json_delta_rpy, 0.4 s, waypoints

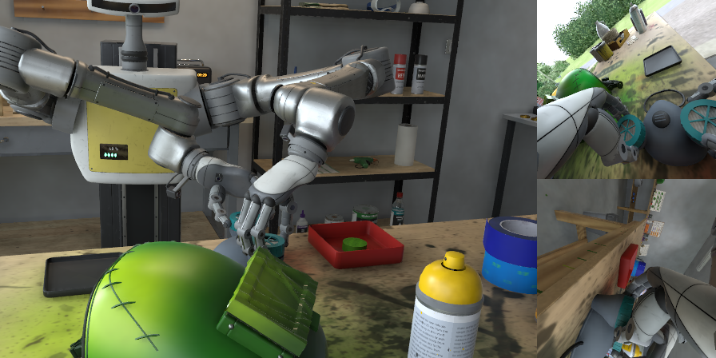R 553 245 64, 89 18 -42, -19 98 0, 53, tips 13 16 134, 25 85 135, 7 85 135, -11 79 131. L 678 270 74, 1 1 -100, -58 82 0, 52, tips 13 -18 134, 26 -86 135, 7 -85 135, -11 -79 131. Camera 1531 144 433, -95 14 -28, 13 99 5

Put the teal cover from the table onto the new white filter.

{"right": {"position": {"x": 0.3, "y": -0.3, "z": -0.1}, "rotation": {"roll": -0.4, "pitch": -0.2, "yaw": -0.4}, "grip": 0.37, "thumb": {"thumb_x": 0.0, "thumb_y": 22.3, "thumb_z": -4.0}, "index": {"index_x": -1.6, "index_y": -14.0, "index_z": -1.9}, "middle": {"middle_x": -0.5, "middle_y": -9.0, "middle_z": -2.1}, "ring": {"ring_x": 0.0, "ring_y": 0.5, "ring_z": 0.0}}, "left": {"position": {"x": -1.3, "y": -0.7, "z": -2.5}, "rotation": {"roll": -0.6, "pitch": 0.3, "yaw": -46.6}, "grip": 0.35, "thumb": {"thumb_x": 0.0, "thumb_y": -27.1, "thumb_z": -6.0}, "index": {"index_x": -1.7, "index_y": 16.0, "index_z": -2.5}, "middle": {"middle_x": 0.3, "middle_y": 10.1, "middle_z": -2.5}, "ring": {"ring_x": 0.0, "ring_y": 0.2, "ring_z": 0.0}}}
